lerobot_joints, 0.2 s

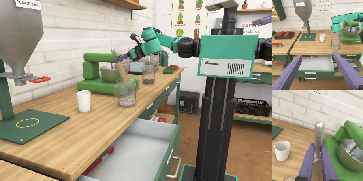R joints 62 119 -52 136 -141 115 85, 236 -545 1128, -8 -95 -31, -97 1 23, 16. L joints 62 48 -18 99 -57 86 -30, 382 80 1290, 7 -93 -35, -100 -8 3, 80. Torso joints 764. Camera 1154 -49 1246, -89 -37 -28, -38 92 0
{"right_j1.pos": 62.1, "right_j2.pos": 119.4, "right_j3.pos": -52.0, "right_j4.pos": 136.5, "right_j5.pos": -140.7, "right_j6.pos": 114.8, "right_j7.pos": 85.4, "right_grip.pos": 19, "left_j1.pos": 62.3, "left_j2.pos": 48.1, "left_j3.pos": -18.3, "left_j4.pos": 98.6, "left_j5.pos": -57.2, "left_j6.pos": 86.2, "left_j7.pos": -30.3, "left_grip.pos": 100, "t1.pos": 763.7}

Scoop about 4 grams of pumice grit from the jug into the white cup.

{"right_j1.pos": 43.6, "right_j2.pos": 119.0, "right_j3.pos": -47.2, "right_j4.pos": 137.3, "right_j5.pos": -140.7, "right_j6.pos": 115.0, "right_j7.pos": 104.0, "right_grip.pos": 0, "left_j1.pos": 62.2, "left_j2.pos": 48.1, "left_j3.pos": -18.3, "left_j4.pos": 98.6, "left_j5.pos": -57.1, "left_j6.pos": 86.2, "left_j7.pos": -30.4, "left_grip.pos": 100, "t1.pos": 763.7}
